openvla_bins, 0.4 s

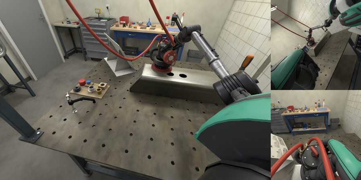R 194 -271 752, -56 37 74, 51 -55 66, 77, tips 20 4 124, 21 96 124, 3 97 125, -13 93 122, -27 88 110. L -450 152 158, 30 53 79, -73 67 -17, 0, tips 21 -44 80, 17 -47 124, 6 -44 75, -10 -40 66, -22 -38 60. Base. Head -32 38. Camera 564, 2 -77 -64

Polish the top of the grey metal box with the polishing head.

140 130 126 127 132 131 166 128 128 128 128 128 128 128 128 128 128 128 128 128 128 128 128 128 128 128 128 128 0 128 128 128 128 128 128 128 128 128 128 128 128 128 128 128 128 128 128 128 128
